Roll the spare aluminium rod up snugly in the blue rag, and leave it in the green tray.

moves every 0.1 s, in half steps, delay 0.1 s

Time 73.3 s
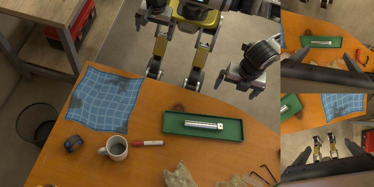C564 R516692409500600500405500532110e456650447 L584695349500600500595500468110e643651388

hold
B504500494
B516500480
B531499462
L496504495 B542498448
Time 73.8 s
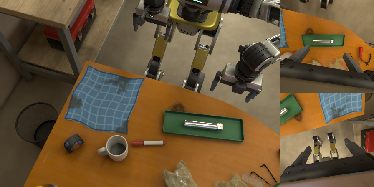C564 R510692406500600500407500537110e452650448 L574695342499600500593500463110e636651378

R496502498 L495502497 B547497441
B546498442
R499500502 B540498450
B528499464
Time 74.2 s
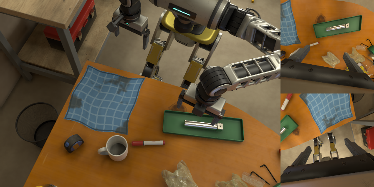C564 R491692398500600500415500552110e441650450 L542696324500600500585500448110e609651350

B513499483
R504498502 L505498503
hold
hold
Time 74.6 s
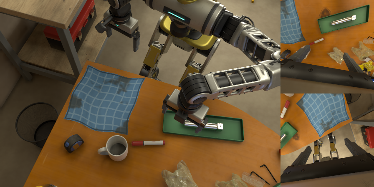C564 R487692398500600500416500555110e439650450 L537695322500600500584500445110e605651345

hold
hold
R477514506501516498460 L512510507500484500460
R454528510501532498460 L523522512500468500460
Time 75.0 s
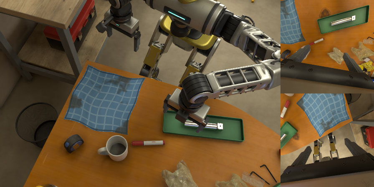C564 R486693398500600500419500559110e438651452 L538696323500600500586500449095e606651346

R443534513501536498460 L527526514500462500461
R444534511501536498460 L527526512500462500500
R444534511502538496460 L527526512500462500500
R444534511501538498460 L527526512500462500500
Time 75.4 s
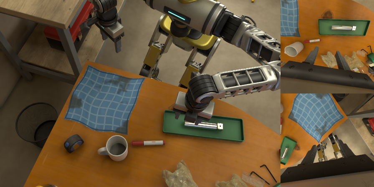C564 R473701401503600500439502579070e433658460 L544702326500600500597500476056e613654346

R444534511501536498460e487522541 L527526514500462500500e530504507
R446532512501536498500 L527526514500462500500
R444530511501536498500 L528524515500462500500
R444532511501536498482 L529526513502462501500
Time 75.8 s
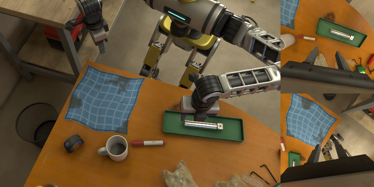C564 R461708403505600500463502593030e430663469 L550708329500600499600500505056e620655348

R446534512501536498500 L527526512502462501500
R446534512501536498500 L527526512501462498500
R444532511501538498500 L527526514501462498500
R445532510501538498500 L527526514500462500500e527510510
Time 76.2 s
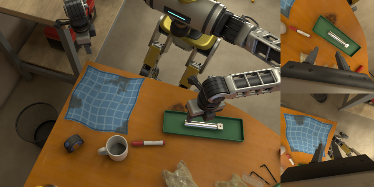C564 R449715406507600499490501599028e429669476 L556714332500600500594500533056e626659349

R445534510501536498500 L527526512500462500500e528512510
R444534511501536498500 L527526514500464500500e528522508
R444532511501536498500 L527526514500464500500e528530506
R450530510501534498500 L529524513500462500500e528528508
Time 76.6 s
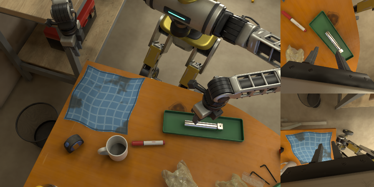C564 R437723408508600498518501598028e428673481 L562719335500600500581500558056e633663351

R469520506501522498500 L527526512500462500500e527524510
R487506502 L525528513501462498500e525524509
L524528510501462498500e520528506
L520530509500462500500e521532507
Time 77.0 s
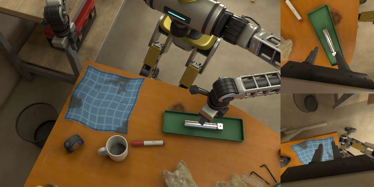C564 R433725409509600498527500596028e428675482 L568725337500600500561500579056e638669353

L516532508500462500500
L514532507500462500500
L511534506500462500500
L507536504500462500500
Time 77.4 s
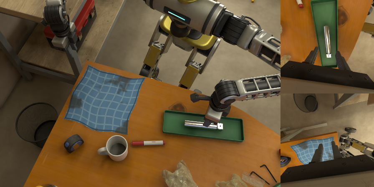C564 R433725409509600498527500596028e428675482 L571732339500600500535500594056e641674354

L505538503500462500500
L504536502500466500500
L502522501500480500500
L500506500500492500500
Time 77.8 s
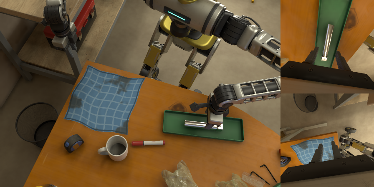C564 R433725409509600498527500596028e428675482 L572739339500600500513500599056e642676354

hold
hold
L498536499
L496572498e490526488
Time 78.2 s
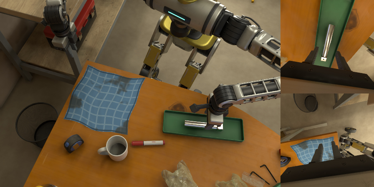C564 R433725409509600498527500596028e428675482 L571742339500600500512500599056e641677354

L498576499e490526488
L500556500e495518493
L500528500
L500510500
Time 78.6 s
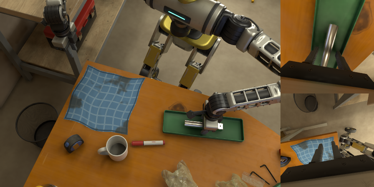C564 R433725409509600498527500596028e428674482 L571755339500600500512500599056e640681352

hold
L500500500500500500460
L500500500500500500460
L500500500500500500461
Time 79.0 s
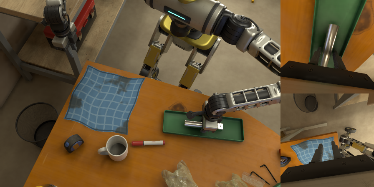C564 R433725409509600498527500596028e428674482 L571755339500600500512500599027e640681352

hold
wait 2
L496454500500502500500
L487414502500504500500
L461412513500504500500
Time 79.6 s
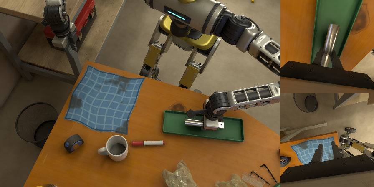C564 R433725409509600498527500596028e428674482 L570746339500600500513500599027e640679352

L432436525500506500500e443456467
L412466530e416450458
L403488535500504500500
L400500535
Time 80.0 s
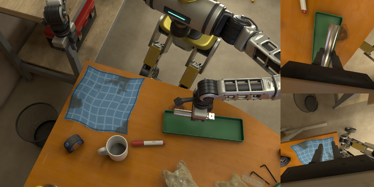C564 R433725409509600498527500596028e428675482 L553737345501600500516500599027e623670344

L400500535499504502500
L400500535499504502500
L399500537499504502500
L399500537502504501500e391486497
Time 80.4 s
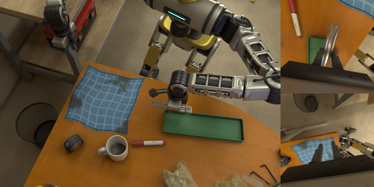C564 R433725409508600498527500596028e428675482 L531738353500600500519500598027e599667338

L400500535502504501500
L400500535499504502500
L400500535
L400500535499504502500
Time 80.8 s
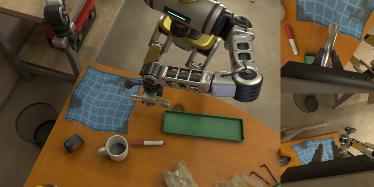C564 R433725409508600498527500596028e428675482 L509738361500600500522500598027e576666341

L400500535
L399500533499504502500
L399500533
L398500534499504502500
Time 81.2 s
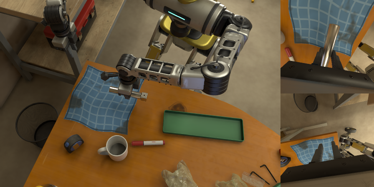C564 R433725409508600498527500596028e428675482 L487738369500600500524500597027e555669349

L401502534
L414522529500504500500
L434542522
L463532510
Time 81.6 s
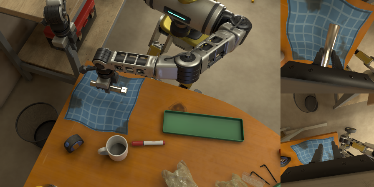C564 R433725409509600498527500596028e428675482 L468743376501600500527499596027e538677362

L487510500
hold
hold
hold
hold
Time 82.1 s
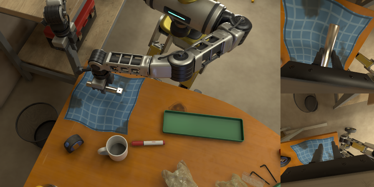C564 R433725409509600498527500596028e428675482 L467745376500600500527500596027e536678363

hold
L503498499
hold
L501498498
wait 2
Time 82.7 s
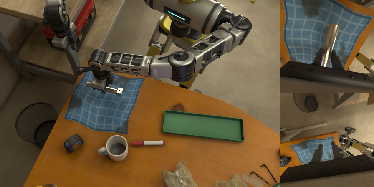C564 R433725409509600498527500596028e428675482 L467745376500600500527500596027e537678363

L500526500
L500550500
L500550500
L500536500499500502517
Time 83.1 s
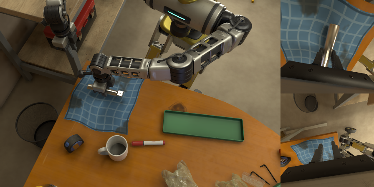C564 R433725409509600498527500596028e428675482 L467753376501600500527500596027e536682363

L499518502
hold
L502502501
hold
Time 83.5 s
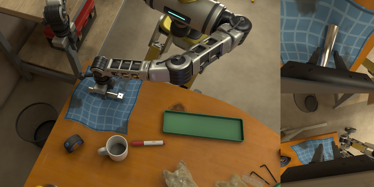C564 R433725409509600498527500596028e428675482 L467755376500600500527500596044e536683363

hold
hold
R511526506 L514462503502500501500e516464486
R522554509 L534428509503500504484e537438468
R529564513 L556442527502500505500e549446458
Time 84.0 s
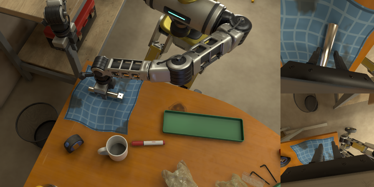C564 R434729410509600498527500596028e428676483 L469750376499600500527500596044e540677360

R530562511 L574480548502500505500
R536554505 L581498556502500505500
R546546499 L583502557502500505500
R557534491e497496476 L585502558502500505500
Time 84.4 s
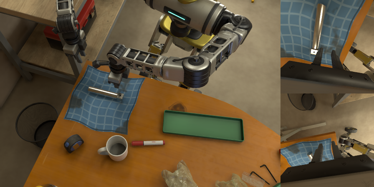C564 R442742411509600498527500596028e428679483 L485745387494600501527501596028e550670352

R557522487 L578502555503500504500
R537510490 L548502534
L516502513
hold
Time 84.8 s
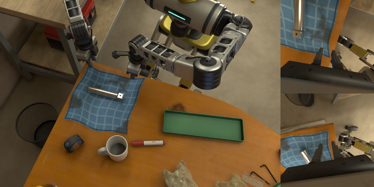C564 R451746409508600498527500596028e427678479 L498746396492600502527500596028e554667350

R500500500
hold
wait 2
L497500501
hold
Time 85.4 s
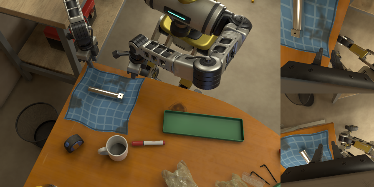C564 R451746409509600498527500596028e427678479 L498746396492600502527500596028e554667350

hold
hold
R500526500 L500526500
R498550499 L500552500
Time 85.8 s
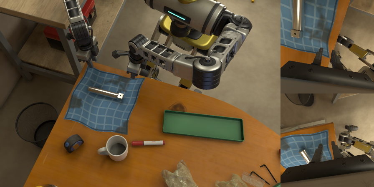C564 R451748409508600497527500596028e427679479 L498748396492600502527500596028e553668350

R498550499 L500552500
R500536500 L500536500
R502526501 L501524498
R501520498500500500486 L501518498500500500486
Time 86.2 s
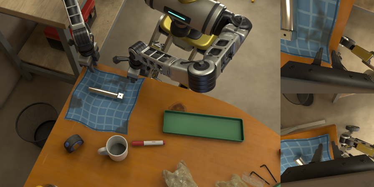C564 R451757409509600498527500596028e427682477 L498757396492600502527500596028e551673350

R498512495 L499510493
R497512492503500499493 L498510487500500500477
R496512486503500499493 L497510485
R495512488 L499510486
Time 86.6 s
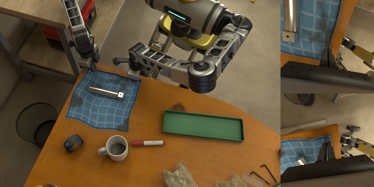C564 R451757407508600498527500596005e427682475 L497757394491600502527501596002e552673350

R496512491500500500495 L499510488
hold
hold
hold
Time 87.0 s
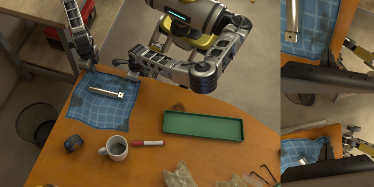C564 R450757406508600497527501596002e427682474 L497757393491600502527500596002e552674350

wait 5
R502506517 L506504510
R507500533 L511498526
R510492541 L513490539e486484513
R508484536 L513482536
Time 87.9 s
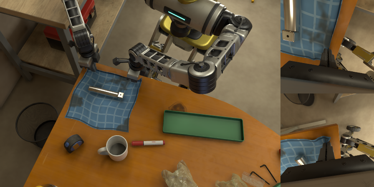C564 R451756410508600497527501596002e427682480 L498756397491600502527500596002e551672351

R504468514 L506466514
R497452489 L498452490
R489438469 L492440469
R487436457e500468462 L488438455
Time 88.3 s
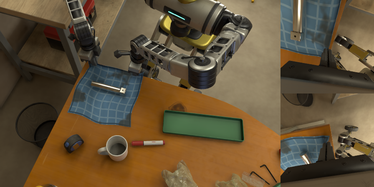C564 R452748412508600497527500596002e427679480 L498748398491600502527500596002e553667351

R483448441 L485448442
R480462431 L482462432
R477478424 L479478423
R476492422 L478494421
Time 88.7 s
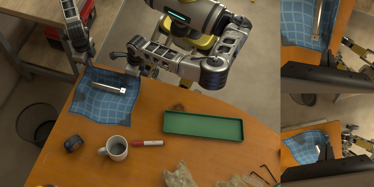C564 R448738398508600498527500596002e427674467 L495737385491600502527500596002e560665347

R478512423 L478512421500500500500
R477528427 L478528425
R482550441e510514442 L483550441
R487566459e508522455 L489564460
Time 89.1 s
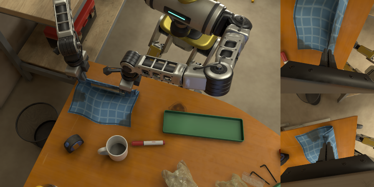C564 R444740384509600498527499596002e429675455 L491740370492600503527499596002e561669345

R494564486e503522477 L495564484
R497552501500500500522e499520497 L498552499500500500522
R496528498 L499528497
R495508488 L498508487
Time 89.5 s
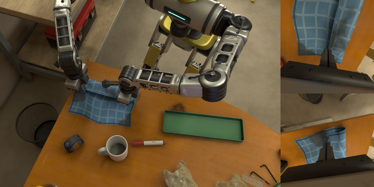C564 R442753379509600498527499596020e430680449 L489753365492600503527499596017e560677344

R499500488 L497498489
R500500496 L497500496
hold
hold
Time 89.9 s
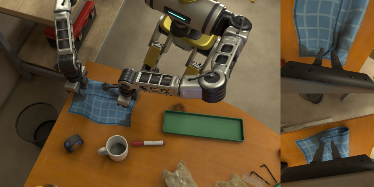C564 R442753377509600498527499596024e430680447 L489753364492600503527499596024e560677344

hold
hold
R493474478500500500504 L493474478499500502504
R486452454 L488452455
R483460434 L483460434500500500500
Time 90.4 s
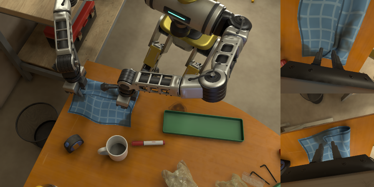C564 R440748372509600498527500596028e432678444 L487748359491600502527500596028e561675344

R479484428 L480484426
R478496423 L478496423
R478498425 L479498428
R489502453 L488500455
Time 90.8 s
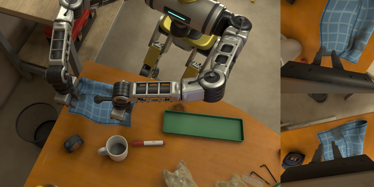C564 R436745356509600499527499596028e441681427 L483745343492600503527499596028e558678345

hold
R498500499 L498500499
hold
hold
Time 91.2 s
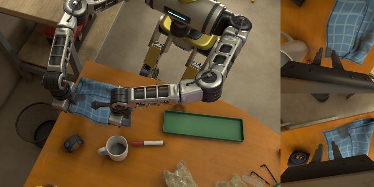C564 R435746354509600498527499596028e442682425 L482745341492600503527500596028e558679345

R499524502 L500524504e497506501
R499548502 L501546507e497514501
R499550502 L503550508
R500536500 L503536504
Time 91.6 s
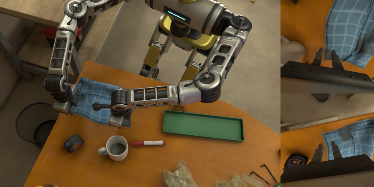C564 R435753354509600498527499596028e442685425 L482753342492600503527500596028e557681345

R500526500 L502526501
R502520501499500502486 L500518500500500500486
R503510506 L501510507
R504506514500500500477 L502504513500500500480
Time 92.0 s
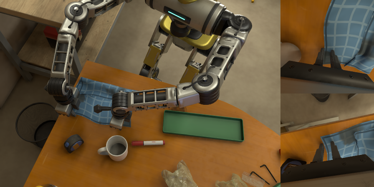C564 R436757354508600498527500596014e442687425 L483757342492600503527500596014e557683346

R503506515 L504502514
R502506513 L505504512
R502506510 L504504509
hold
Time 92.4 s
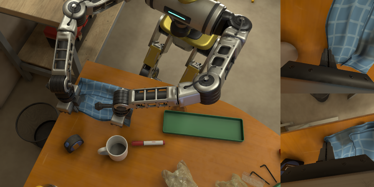C564 R436757357508600497527500596002e440686428 L483757345491600503527500596002e558683345

hold
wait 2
R502480510 L503480506
R504452518 L504452514
R506426523 L507428522
